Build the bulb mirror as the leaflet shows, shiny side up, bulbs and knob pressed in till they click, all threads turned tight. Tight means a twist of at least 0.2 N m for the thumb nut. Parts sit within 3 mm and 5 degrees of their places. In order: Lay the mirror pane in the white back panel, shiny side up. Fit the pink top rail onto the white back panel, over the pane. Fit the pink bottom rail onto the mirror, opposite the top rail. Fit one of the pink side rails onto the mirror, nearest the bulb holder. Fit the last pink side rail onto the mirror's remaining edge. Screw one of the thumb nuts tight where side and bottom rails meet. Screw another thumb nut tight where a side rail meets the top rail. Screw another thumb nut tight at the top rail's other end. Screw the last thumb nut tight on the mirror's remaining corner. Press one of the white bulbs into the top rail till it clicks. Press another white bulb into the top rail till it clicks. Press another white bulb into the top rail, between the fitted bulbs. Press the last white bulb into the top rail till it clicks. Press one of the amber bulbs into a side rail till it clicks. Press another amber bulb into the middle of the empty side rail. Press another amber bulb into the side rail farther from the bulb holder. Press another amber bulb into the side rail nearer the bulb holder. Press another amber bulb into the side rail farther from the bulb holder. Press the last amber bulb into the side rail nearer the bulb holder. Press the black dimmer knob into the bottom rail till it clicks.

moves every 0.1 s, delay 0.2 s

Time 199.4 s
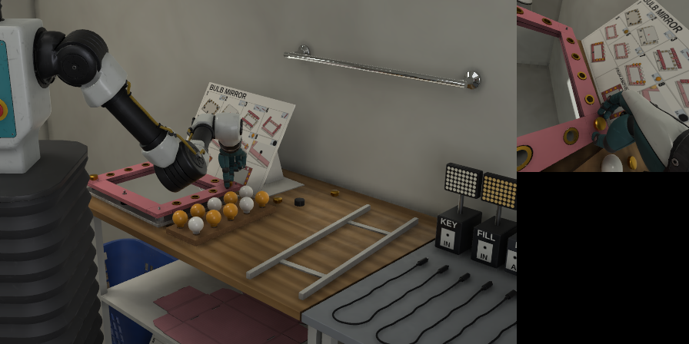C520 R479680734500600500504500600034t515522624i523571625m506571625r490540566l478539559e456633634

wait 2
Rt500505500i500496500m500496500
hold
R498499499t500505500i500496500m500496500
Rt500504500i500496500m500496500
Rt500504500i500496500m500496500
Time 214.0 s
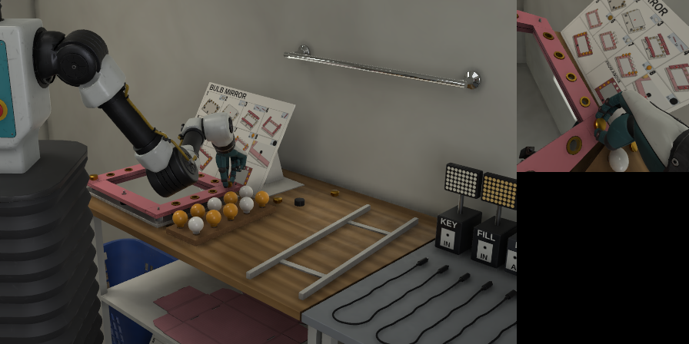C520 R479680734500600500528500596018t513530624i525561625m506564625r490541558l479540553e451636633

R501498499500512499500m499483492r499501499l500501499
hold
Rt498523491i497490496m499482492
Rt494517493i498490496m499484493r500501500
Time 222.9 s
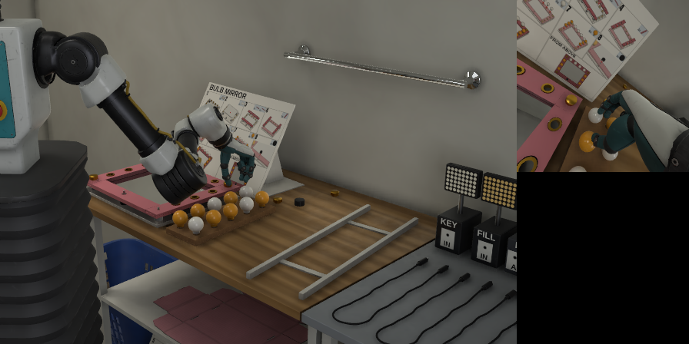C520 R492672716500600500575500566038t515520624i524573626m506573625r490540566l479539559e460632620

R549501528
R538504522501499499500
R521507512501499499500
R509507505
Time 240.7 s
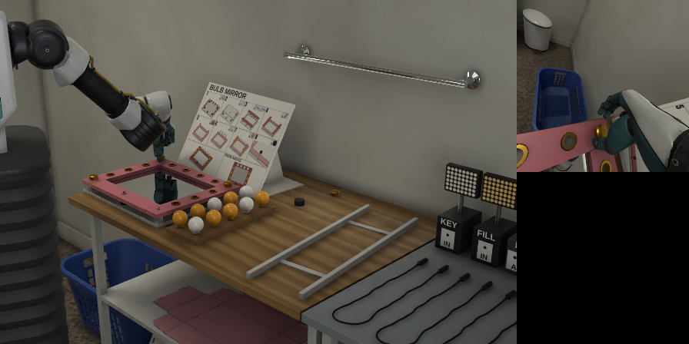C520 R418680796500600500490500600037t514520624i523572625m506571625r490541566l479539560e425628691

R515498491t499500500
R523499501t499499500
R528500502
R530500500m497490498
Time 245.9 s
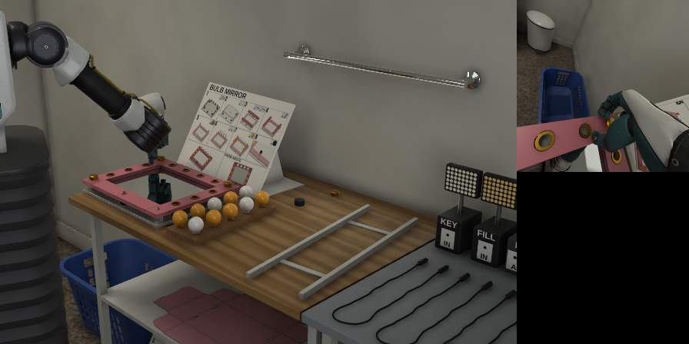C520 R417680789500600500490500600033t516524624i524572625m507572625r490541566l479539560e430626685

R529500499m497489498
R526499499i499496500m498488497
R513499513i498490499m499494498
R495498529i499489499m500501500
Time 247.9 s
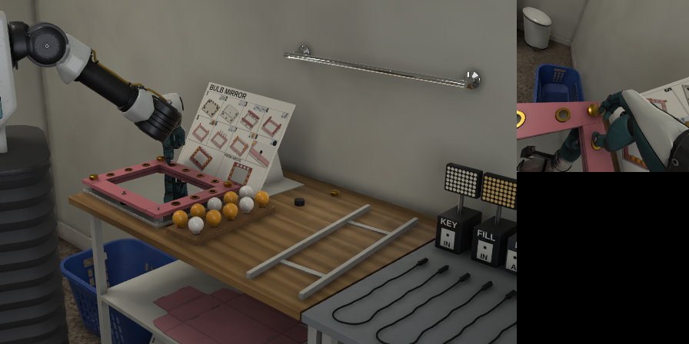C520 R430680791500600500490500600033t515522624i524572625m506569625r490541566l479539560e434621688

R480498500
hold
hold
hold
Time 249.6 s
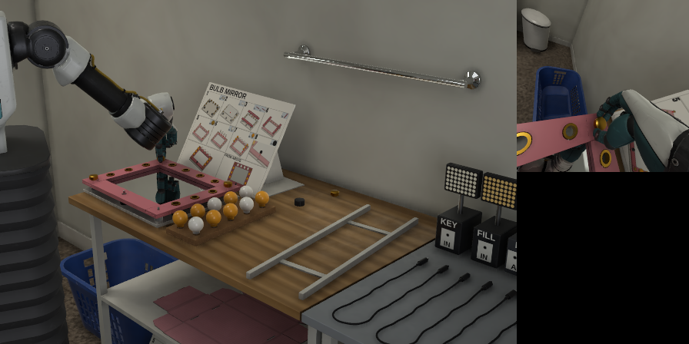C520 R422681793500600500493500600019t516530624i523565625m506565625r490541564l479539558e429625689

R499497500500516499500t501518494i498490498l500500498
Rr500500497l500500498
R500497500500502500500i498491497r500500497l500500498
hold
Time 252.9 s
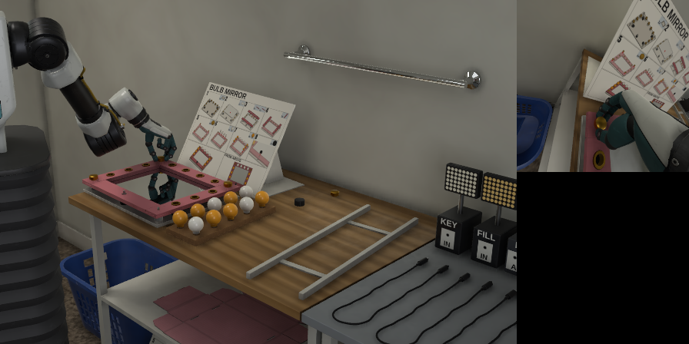C520 R422681794500600500595500532017t511531624i524563625m506564625r490543555l478542551e398635704

R500497499500531500500
R500496499500526500500t512528489
hold
hold
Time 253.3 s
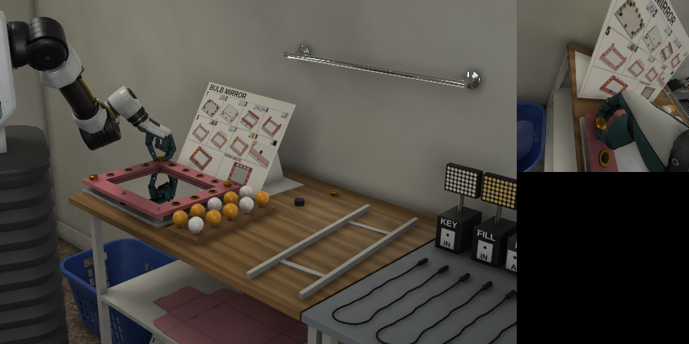C520 R422681794500600500600500503017t511531624i523563625m506564625r490543555l478542551e392631712

Rt514528488i498486495
hold
hold
R500497500500517500500
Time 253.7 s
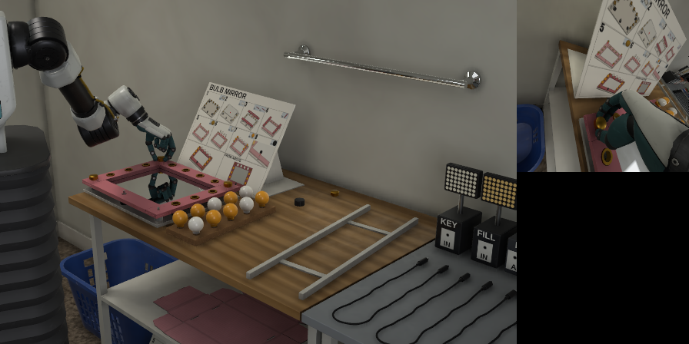C520 R422681794500600500600500502017t511531624i524563625m506563625r490543555l478542551e392631712

R500496500500532500500
R500496500500528499500t514529488
R500496499500513499500
hold
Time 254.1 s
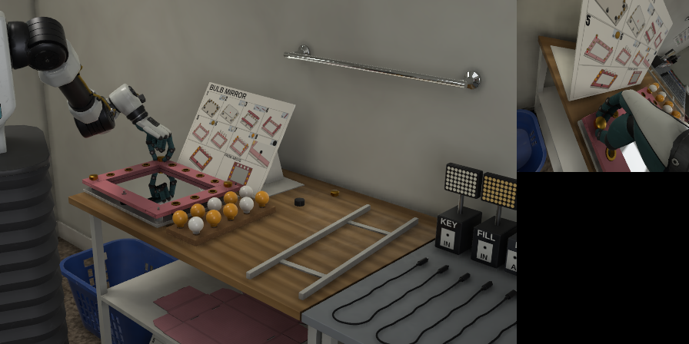C520 R422681794499600500597501476017t514531624i525562625m505563625r490543555l478542551e388626718

Rt507528489
R500496498500501500500
hold
hold
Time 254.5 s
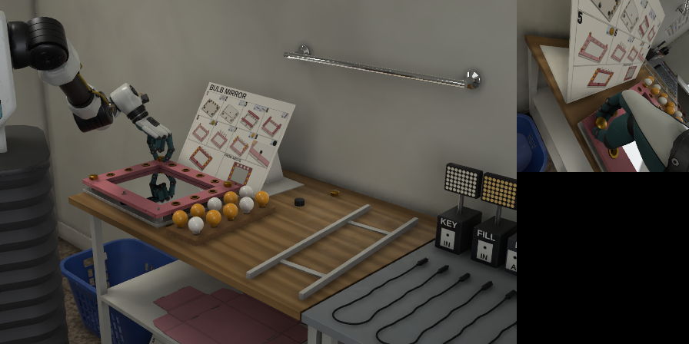C520 R422681794500600500596500471017t518531624i524562625m505563625r490543555l478542551e387623721

R500496498500500500500t505523492i497490496m500490496
R500496498500498500500t502509498i499496499m500496499
R500496498500494500500t500499500i500501500m500501500
R499497498501488500500t500497500i500503500m500503500
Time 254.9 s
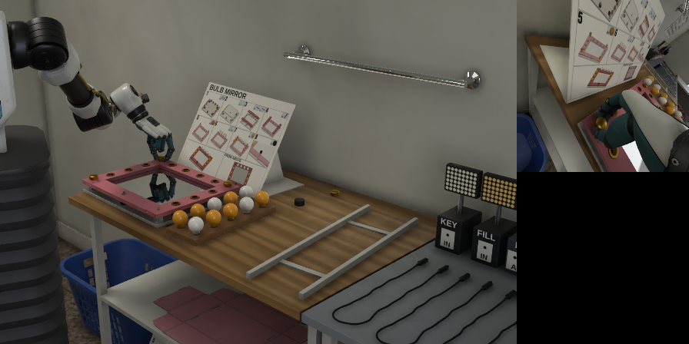C520 R422681794500600499596500471017t517531624i524562625m505564625r490543555l478542551e386623721

R499497498501474500500t500496500i500505500m500505500
R499498498500461500500t499493499i500508500m501509500r500499502l500499501
R500499497500451500500t498493499i500507500m501505500r500498506l501498505
R500499498500448500500t498496500r500499505l500498504
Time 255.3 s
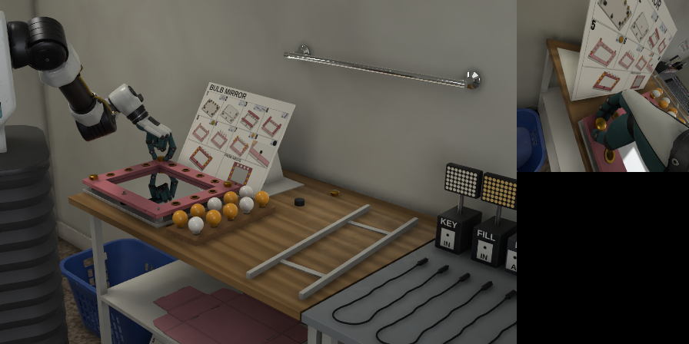C520 R422680794500600500600500496025t517526625i524566625m505568625r490543555l478542551e390628716

R499499499500447501500t499499500r500499507l501498506
R498498499501446501500
R498498499501446501500r500499505l501500504
R499499498501446501500t499501500r500500502l500500502
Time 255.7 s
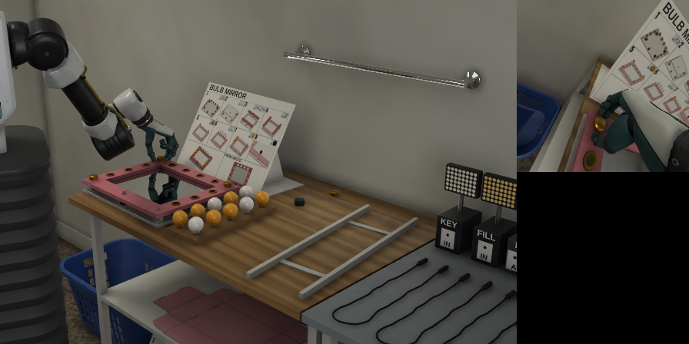C520 R423681794500600499578501563036t516521624i524572625m506572625r490541562l478539557e404636699

R499499499500449501500
R499498499500452501500
R499497500501463501500
R500498500501480502500r500500501
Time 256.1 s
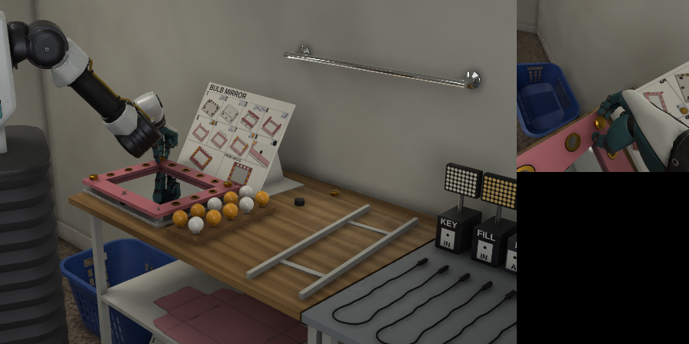C520 R422681793501600499508501600035t515522624i524572625m506572625r490541566l478539559e426628689

hold
hold
hold
R499497499
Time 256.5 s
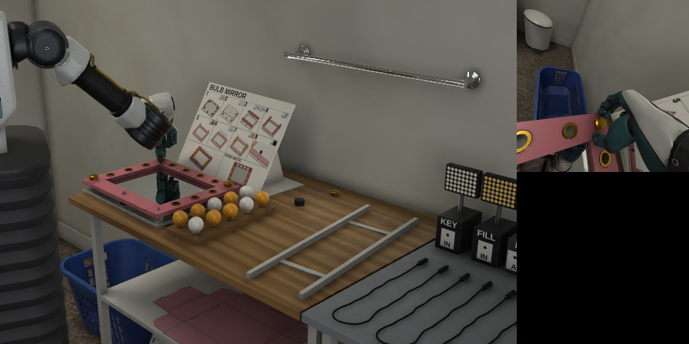C520 R422681793500600500490500600035t515522624i524572625m506572625r490540566l478539559e429625689

hold
R499497500
hold
hold
R499498499
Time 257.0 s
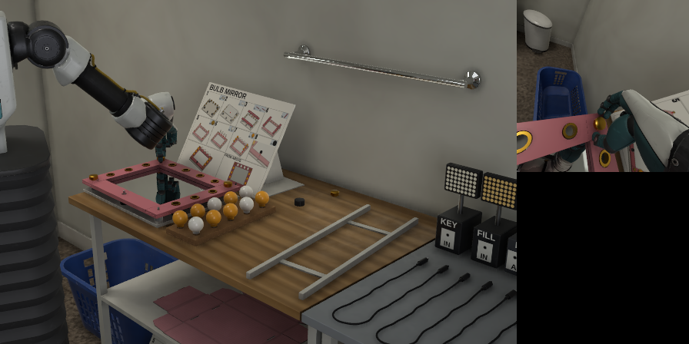C520 R422680794499600500490500600035t515522624i524572625m506572625r490540566l478539559e430624689

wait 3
R499499499t500504500i499496500m500496500
R498500499
Rm500496500
Rt500503500i500496500m500496500
Rt500503500m500496500
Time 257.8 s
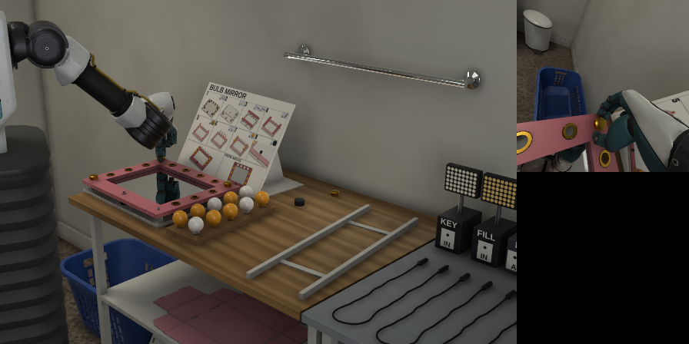C520 R422680793499600500490500600028t515525624i523569625m506568625r490540566l478539559e429625689

Rt500503500i500496500m500496500
R499498500500501499500t500503500i500496500m500501500
Rt500499500i500496500
R499498499500503500500t500505499i500499500m500497499r500500499
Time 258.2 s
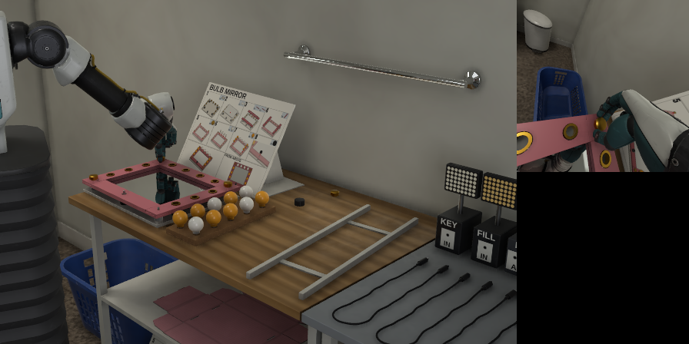C520 R422680794500600500491500600023t515528624i524565625m506566625r490540566l478539559e429625689

R499498499500506500500t501516495i499495498m500491497r500500497l501501498
R499499499500514500500t502517495i499494498
R499498499500520500500t502518494i499492497m500491496r500500497l501501497
R499498500500516500500t502518494i499492497m500490496r500500497
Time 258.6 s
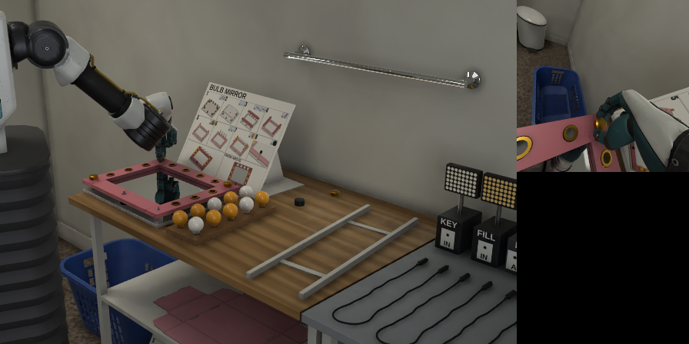C520 R422681793500600499500501600020t515530624i524564625m506565625r490541564l479540558e427626689

R500498500t504519494i498491497m499488496r500500497l500500498
R500497500501502499500t506522492i498490497m499487495r500500497l500500498
Rt507525491i498489497m499486495r500500497l500500498
Rt507527490i498489496m499486494l500501498
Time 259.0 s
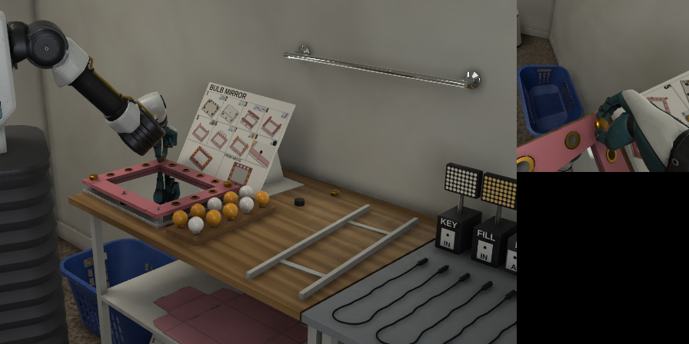C520 R422681794500600500514500599019t513530623i524563625m506565625r490540561l479540555e425629689

R500497500500500500500r500501497l500501498
Rl500501498
hold
Rr500501498l500501498
R500498500500510500500
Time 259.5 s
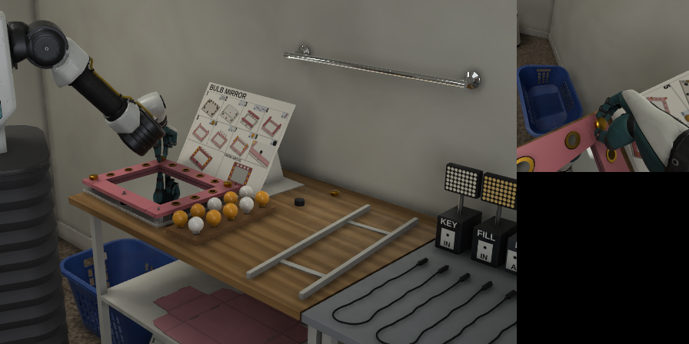C520 R422681793500600500514500599018t513531624i524562625m505565625r490541557l478541552e425629689

R500498500500526500500
R500497500500530499500
R500497499500519499500t509527489r499501500
hold
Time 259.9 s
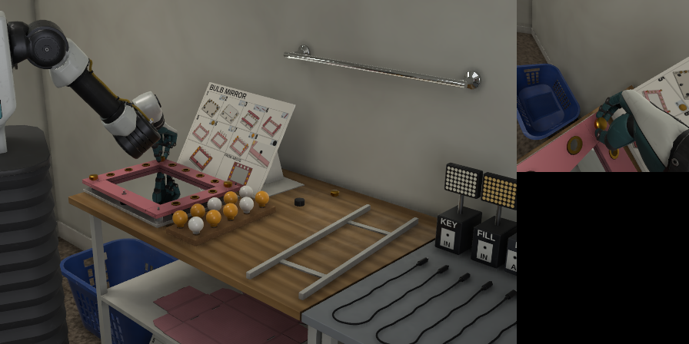C520 R422681794499600500535501594018t512531623i524562624m505565625r490542556l478542551e422631689

hold
R499497500t511526490i497487496
hold
hold
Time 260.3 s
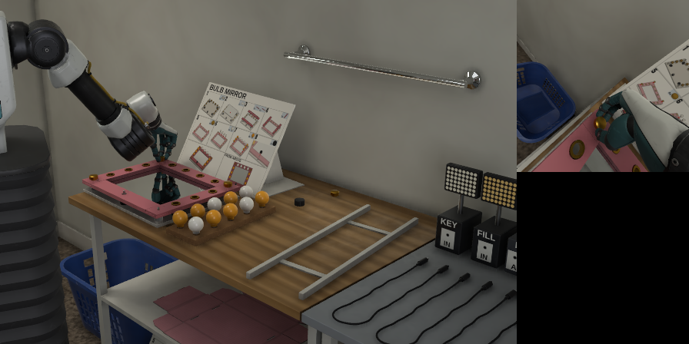C520 R422681793500600499544501590017t512531623i525564625m505564625r490543556l478542551e418633690

R499497500500518500500
R499497500500533500500
R499497500500528499500
Rt504525490m501486494
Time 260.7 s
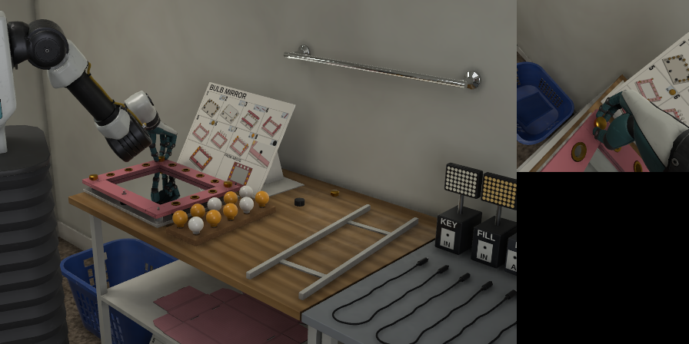C520 R422681794499600499562501578017t517532624i524562625m505565625r490543556l478542551e412635693

R502497496500503499500t495518492m501484492
Rt492510496i499493497m501487494
Rt492509497i499490497m499484494
R500498494m499485494
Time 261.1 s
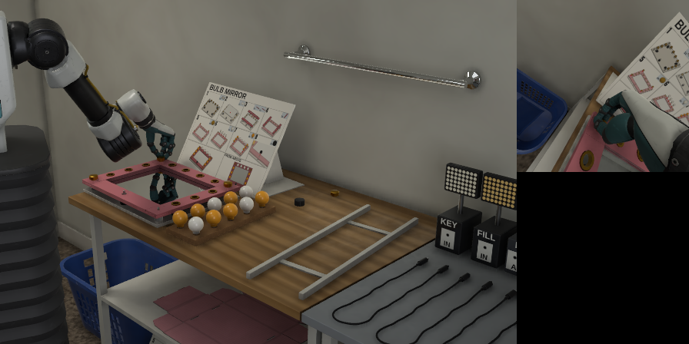C520 R422680795499600500570500571000t527548618i523558624m506563625r490543556l478542551e409636695

Rt491510496i498490497m499484494
Rt492511495i498489496m500482493
hold
Rt492508496i498491496m500485493l500500501
Rt490494502i499501499m499495496r500498503l501498502
Rt490478506i501512501m499506499r500498507l501497507
Rt489472506i501515501m500510499r500498505l501498507
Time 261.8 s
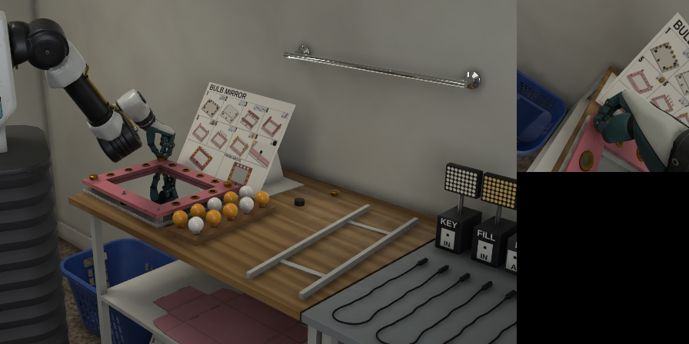C520 R422680795500600501570500571000t528548619i523558624m507563626r490543556l478542551e409636695

Rt487468506i501515501m500510500r500499503l500499506
Rt486473502i500507500r500500502
Rt494491500i500502500m500502500
Rt499501500r500500502
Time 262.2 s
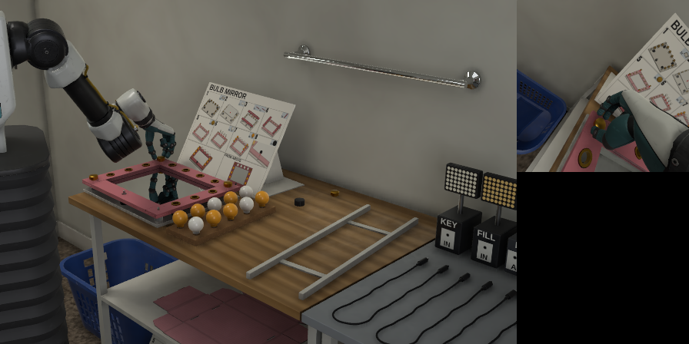C520 R422680793500600500571500571037t517521625i524573625m506573625r490540562l478539558e409636694

Rt502506500r500500502
Rt502505500r500500502
Rr500500502
hold
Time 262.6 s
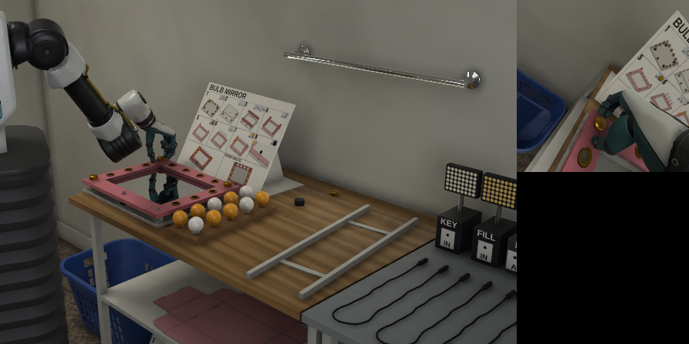C520 R422680794500600500570500571041t514518624i524574625m506574625r490540564l478539559e409636695

hold
R499493500
R499485500500499500500
R499470503500496499500
R498456505500492499500
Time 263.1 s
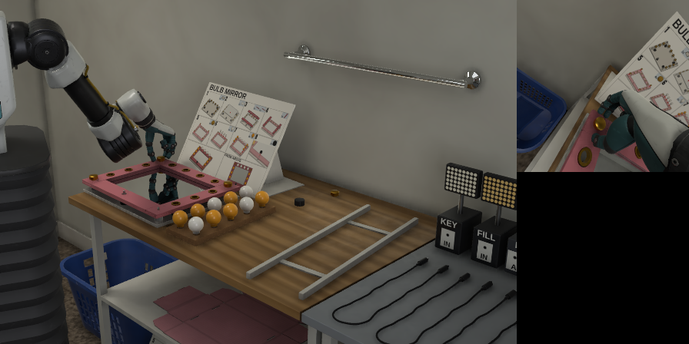C520 R422679794500600500570500571039t515520624i524574625m506574625r490540566l478539559e409636695

R496443509500489498500
R494437511500486498500
R493434513500484498500
R494433513500483498500
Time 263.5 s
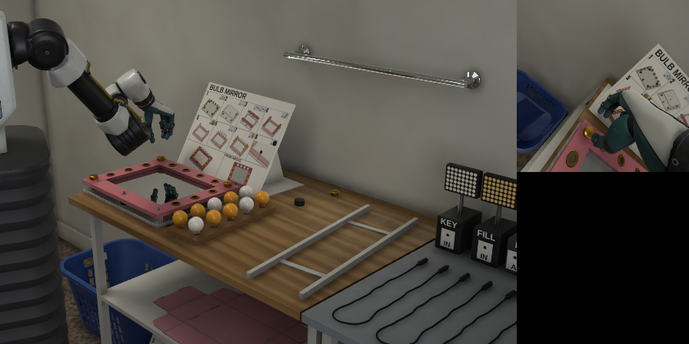C520 R421658797502600500559499581039t515520624i524574625m506574625r490540566l478539559e415630699

R494434512499483497500
R494437512499484497500
R494442511500486498500
R495452509500488499500
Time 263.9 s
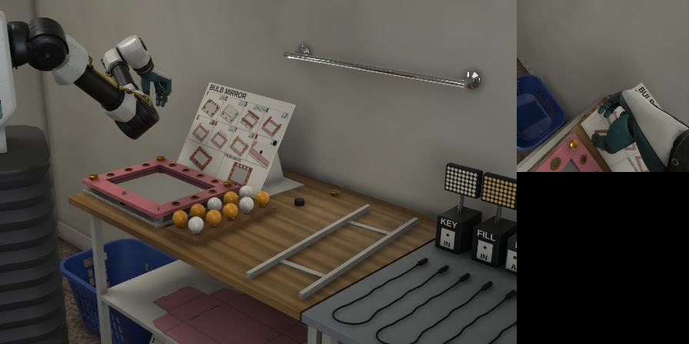C520 R419636802506600500541498591039t515520624i524574625m506574625r490540566l478539559e419623706

R496466505500492499500
R498478503500495499500
R499489501
hold
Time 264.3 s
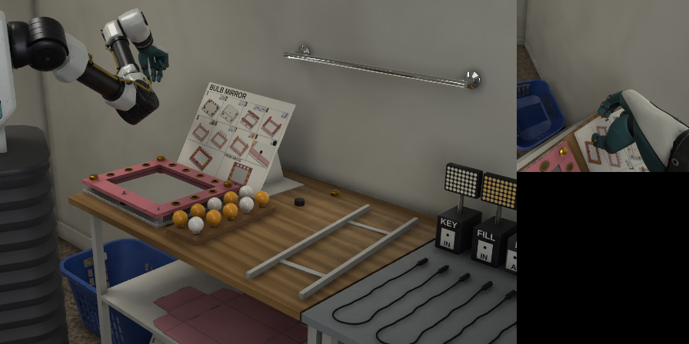C520 R417618806508600501527497596039t515520624i524574625m506574625r490540566l478539559e418614715

hold
hold
B497498499
B491496498
B485493497
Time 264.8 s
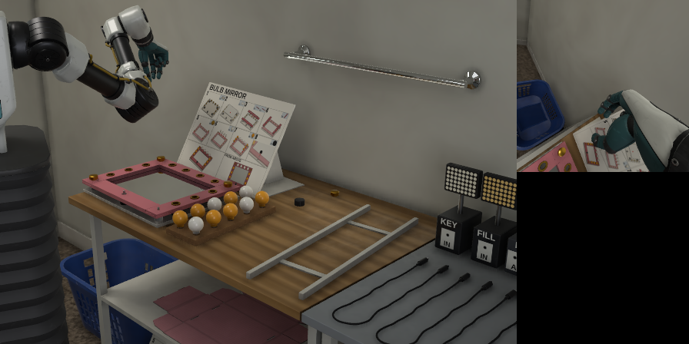C520 R417617806508600501526497596039t515520624i524574625m506574625r490540566l478539559e418614716

B478489495
R501497496 B472486493
B467484492
B463482491
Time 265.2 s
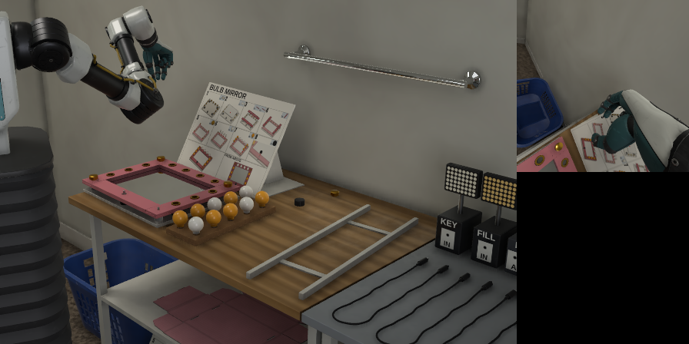C520 R425617800508600501528497596039t515520624i524574625m506574625r490540566l478539559e427614707

B459479490
B456478490
B453477489
B452477489
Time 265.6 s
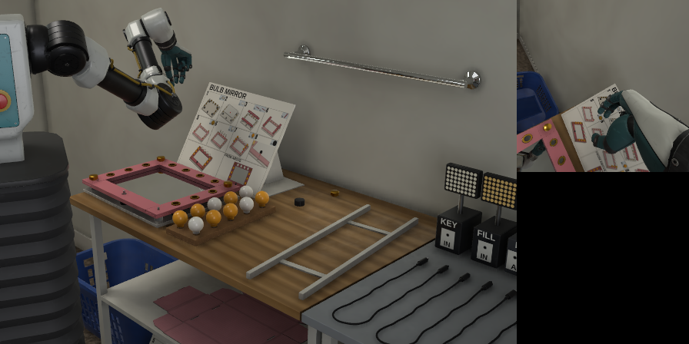C520 R442617784508600501530497595039t515520624i524574625m506574625r490540566l478539559e442614692

B452477489
B452477489
B454477489
B457478489
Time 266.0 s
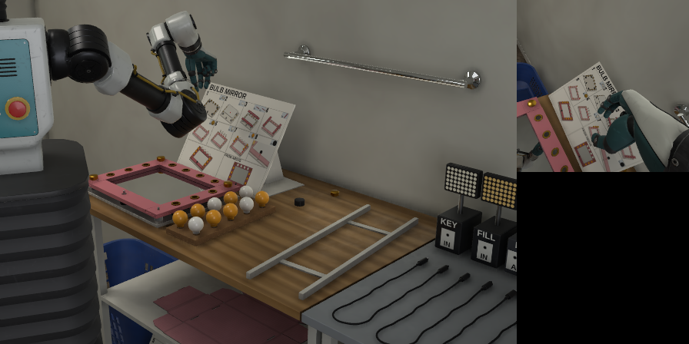C520 R460617768508600500533497594039t515520624i524574625m506574625r490540566l478539559e455614677

B460480490
B464483492
B469485493
B475487494
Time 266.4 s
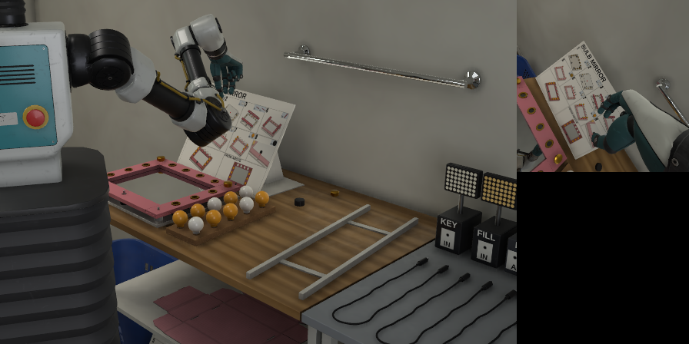C520 R481617747508600500536497593039t515520624i524574625m506574625r490540566l478539559e474614656

B480490495
B486493497
B493497498
hold
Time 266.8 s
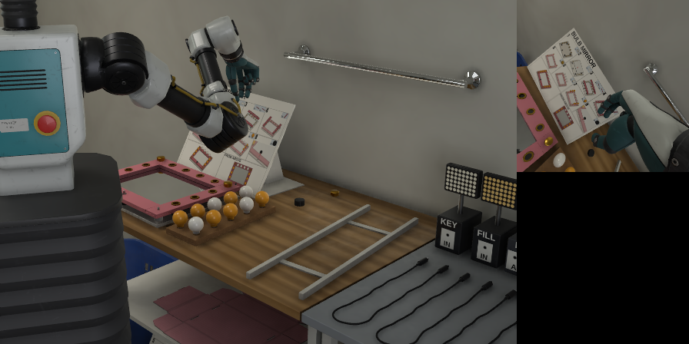C520 R490617738508600500537497593039t515520624i524574625m506574625r490540566l478539559e480614648

hold
hold
hold
hold
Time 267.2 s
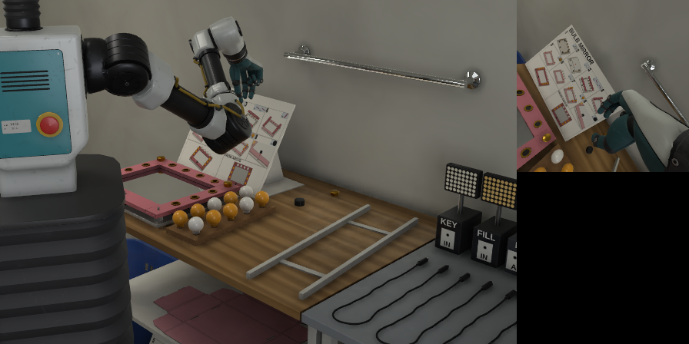C520 R491617736508600500538497593039t515520624i524574625m506574625r490540566l478539559e481614647

hold
hold
hold
hold
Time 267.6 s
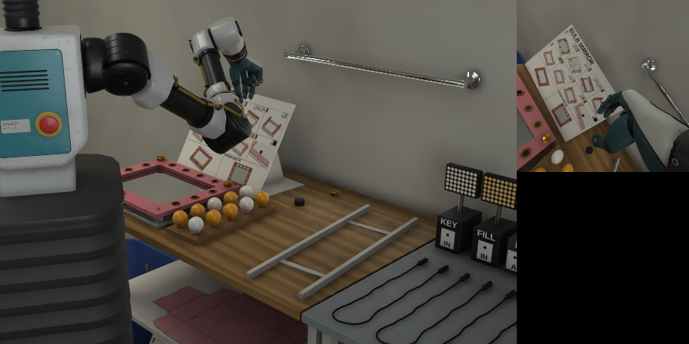C520 R492618736508600500538497593039t515520624i524574625m506574625r490540566l478539559e481614646

R499500499
R499505499e502505499
R500511499e503512499
R499518499e504519500
